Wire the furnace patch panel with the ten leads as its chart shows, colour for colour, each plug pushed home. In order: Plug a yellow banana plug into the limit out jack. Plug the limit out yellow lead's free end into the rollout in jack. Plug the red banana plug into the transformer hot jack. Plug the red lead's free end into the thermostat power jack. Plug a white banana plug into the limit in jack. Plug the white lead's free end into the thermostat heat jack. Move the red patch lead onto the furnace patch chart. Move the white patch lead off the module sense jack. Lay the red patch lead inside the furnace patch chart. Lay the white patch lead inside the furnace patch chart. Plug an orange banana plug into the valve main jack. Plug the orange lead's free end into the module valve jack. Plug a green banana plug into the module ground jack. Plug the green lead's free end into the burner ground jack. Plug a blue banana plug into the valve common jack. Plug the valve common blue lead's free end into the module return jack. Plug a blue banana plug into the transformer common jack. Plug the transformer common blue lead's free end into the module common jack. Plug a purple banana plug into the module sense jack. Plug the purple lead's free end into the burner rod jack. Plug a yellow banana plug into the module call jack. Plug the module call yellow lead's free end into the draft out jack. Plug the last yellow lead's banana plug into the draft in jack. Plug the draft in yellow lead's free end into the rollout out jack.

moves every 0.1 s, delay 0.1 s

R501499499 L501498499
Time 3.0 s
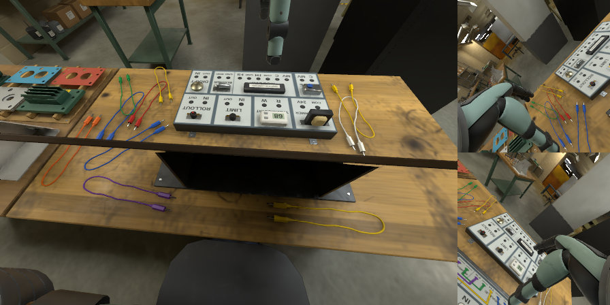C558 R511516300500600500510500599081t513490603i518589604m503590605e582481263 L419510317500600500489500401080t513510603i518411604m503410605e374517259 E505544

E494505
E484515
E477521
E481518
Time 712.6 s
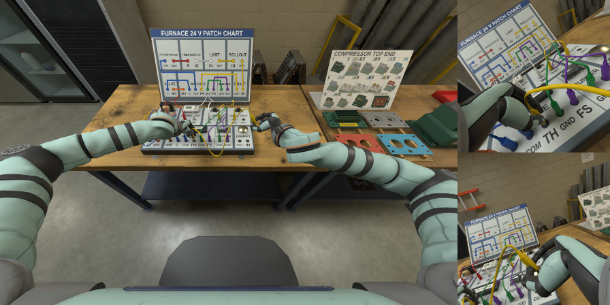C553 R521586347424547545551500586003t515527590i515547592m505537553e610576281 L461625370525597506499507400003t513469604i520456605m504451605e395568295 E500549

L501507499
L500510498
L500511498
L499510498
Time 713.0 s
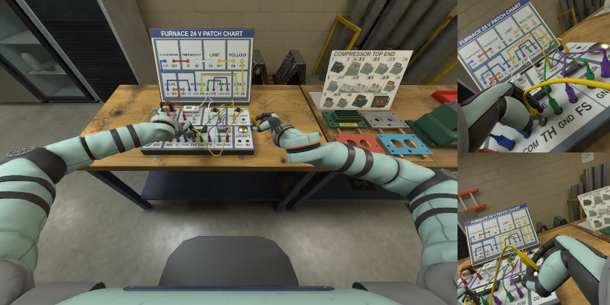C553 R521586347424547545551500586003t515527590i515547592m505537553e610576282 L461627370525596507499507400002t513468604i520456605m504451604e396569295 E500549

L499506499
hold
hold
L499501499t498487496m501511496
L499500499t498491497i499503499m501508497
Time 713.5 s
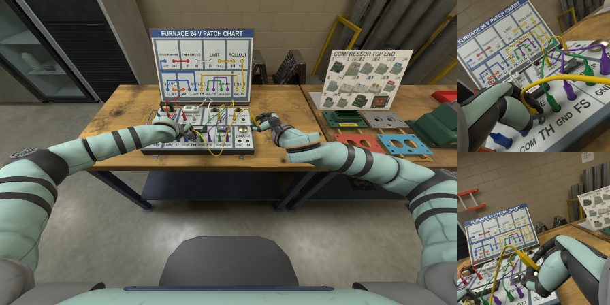C553 R521586347424547545551500586003t515527590i515547592m505537553e610576282 L461629370525597507499507400001t513468603i519457604m504450605e396570295 E500549

L499500499t499497499i500501500m500503499
Lt500500499i500499500m499500500
Lt500501500m499499500
Lt500501500i500498500m499498500
Lt500502500i500497500m499498500
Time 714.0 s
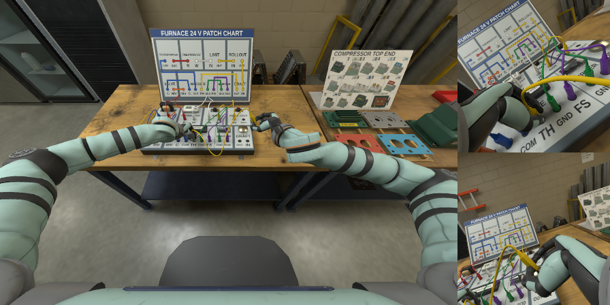C553 R521586347424547545551500586003t515527590i515547592m505537553e610576281 L461629369525597506499507400004t513469604i520456605m505449605e396570294 E500549

L499499499t500506500i501491500m500494500
Lt500513500i502482500m500488500
Lt500513501i500478500m501489500
Li499487500m501494500
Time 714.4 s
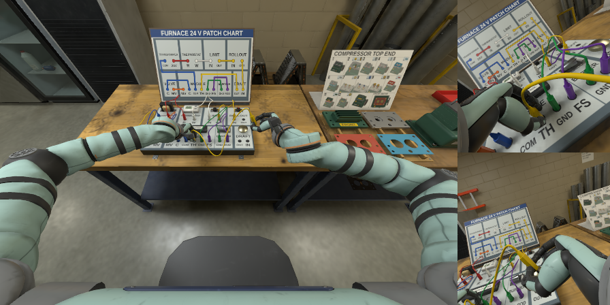C553 R521586347424547545551500586003t515527590i515547592m505537553e610576281 L461629369525597506499507400017t513475604i520448605m504443605e396570294 E500549

Li499496500m501498500
hold
Lt500501500i500502501
hold
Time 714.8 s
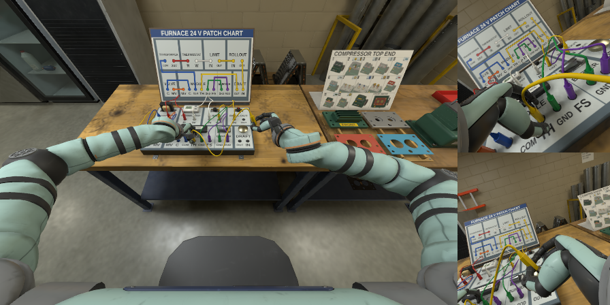C553 R521586347424547545551500586003t515527590i515547592m505537553e610576281 L461629369525597506499507400035t513484605i520436605m505436605e396570294 E500549

hold
L500494499
Rt500507497i501493495 L499489499
L499482498
L499474497t500503500i500498500m500498500
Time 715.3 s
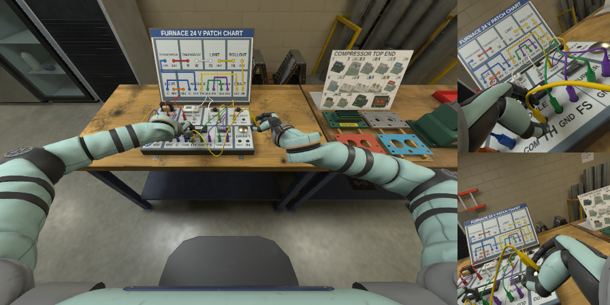C553 R521586347424547545551500586003t515527590i515547591m505537553e610576281 L461626369525597506499507400035t513485605i520437606m505436605e395569294 E500549

L501466497500501499500t500504500i500497500m500497500e494479502
L505461496500502499500e495476503
L509458494501502499500
L514457493501503498500
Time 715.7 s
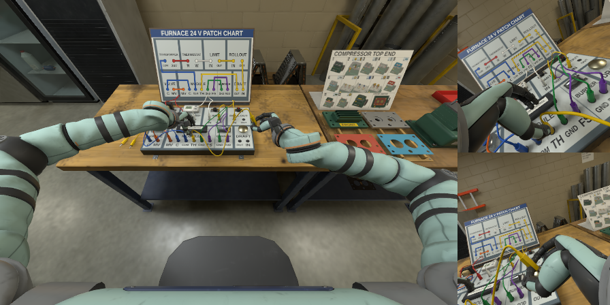C553 R521586347424547545551500586003t515527590i516547591m505537553e610576281 L462611368526596506497507400041t513488605i520434606m505434605e393561295 E500549

L518456493501503498500
L519455492501503498500
L520455492501504497500
Ri501494497 L520456492501504497500
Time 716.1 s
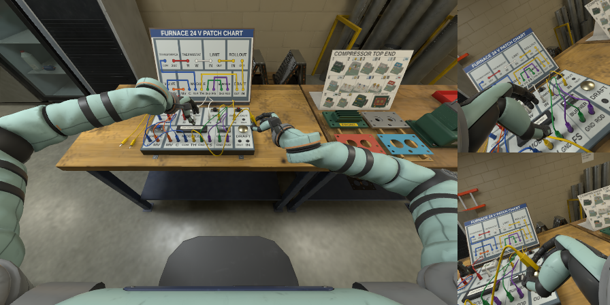C553 R521586347424547545551500586003t515527590i516547591m505537553e610576281 L470592365530595507493510401042t513488605i520434606m505434605e392552296 E500549

L521457491501504497500
L523460490501504497500
L527468489501504497500
L531475488502504497500
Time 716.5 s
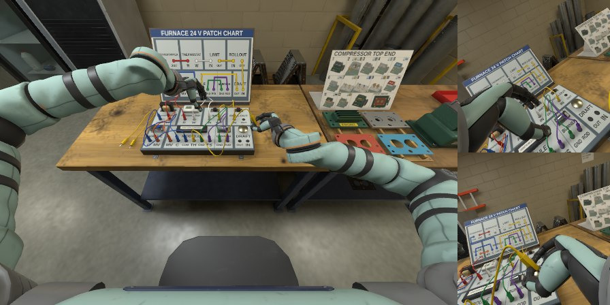C553 R521586347424547545551500586003t515527590i516547591m505537553e610576281 L480574361534594507487512401042t513488605i520434606m505434605e395544299 E500549

L536484487502504497500e518493512
L540491485502505497500
L543496483502505497500
L544500483502505496500
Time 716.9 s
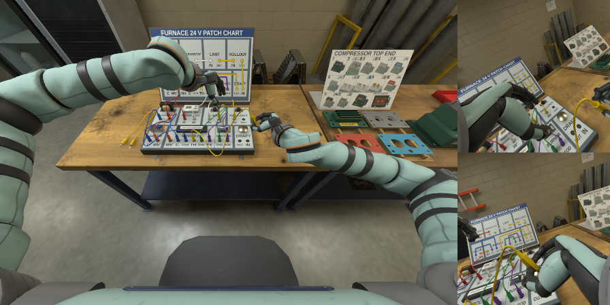C553 R521585347424547545551500586003t515527590i516547591m505537553e610576281 L497568355539592507481515403042t513488605i520434606m505434605e403540304 E500549

L540500484501505496500
L534500486501504497500
L524500490501502498500
L513499494501501498500
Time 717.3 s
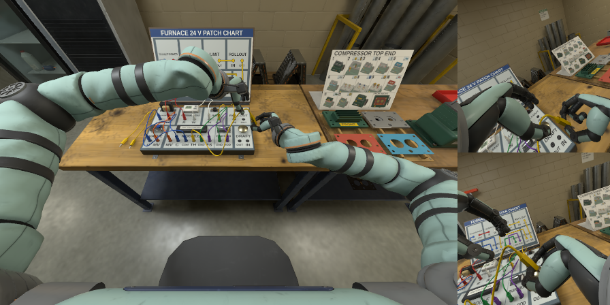C553 R521585347424547545551500586003t515527590i516547591m505537553e610576281 L513569348543590506476517405042t513488605i520434606m505434605e414542309 E500549

L505499496
hold
hold
hold
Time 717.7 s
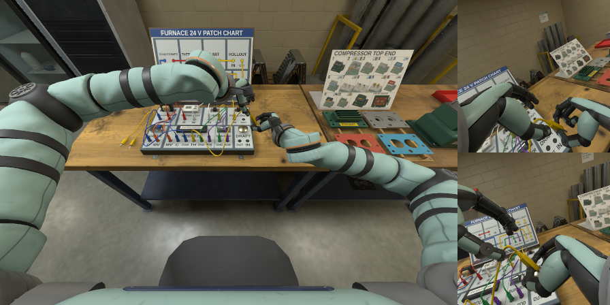C553 R521585347424547545551500586003t515527590i516547591m505537553e610576281 L516569347545589506476518405042t513488605i520434606m505434605e417543310 E500549

L500502500499502499500t500496500i500503500m500503500
L501507500497504497500i500502500m500502500
L503512500495505495500t500490499i500505499m500504499
L504515500495506494500t500496500i500504500m500504500
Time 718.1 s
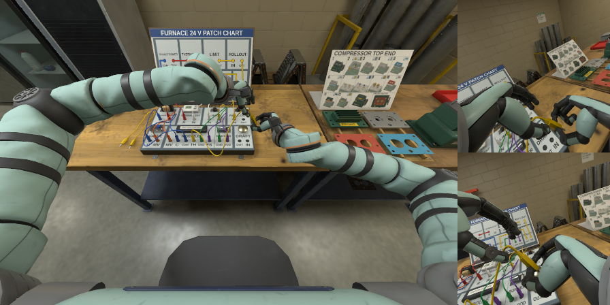C553 R521585347424547545551500586003t515527590i516547591m505537553e610576281 L516572347547588501472516405037t513485605i520436606m505435605e416545310 E500549

Rt502508497i501494498 L504515499497505496500t500496500i500503500m500502500
L505513497498503498500t500491498i500505499m500505499
L505509497t499500500i500501500m500501500
L503505497500500499500t500502500
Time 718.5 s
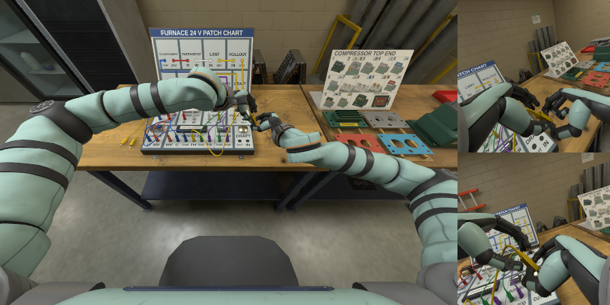C553 R521585347424547545551500586003t515527591i515547592m505537553e610576281 L519578347551586493467512406024t513477604i520441605m505440604e417552309 E500549

L501502497t500505501
L500500498
Lt500503500
Lt500499500i500503500m500502500
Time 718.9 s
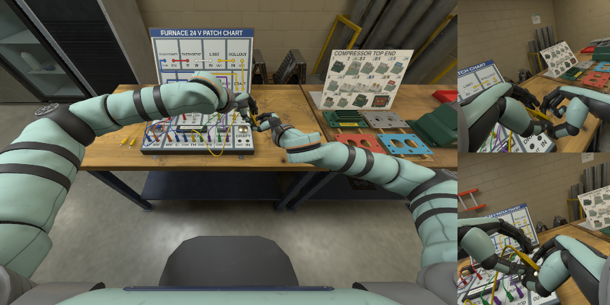C553 R521585347424547545551500586003t515527591i515547592m505537553e610576281 L520580347552585493467513406027t513479604i520440605m505439605e417553309 E500549

Lt500496500i500505500m500504500
Li500505500m500504500
Li500505500m500504500
Lt500497500i500505500m500504500
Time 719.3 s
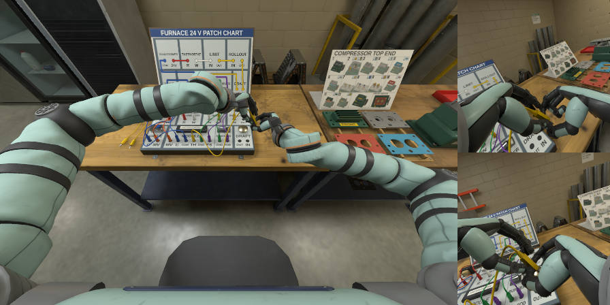C553 R521585347424547545551500586003t515527591i515547592m505537553e610576281 L520580346552585493467513406020t513477604i520445605m505443605e417553309 E500549

Lt500497500i500505500m500504500
Lt500496500i500505500m500504500
Lt500496500i500506500m500504500
Lt500495500i500506500m500504500
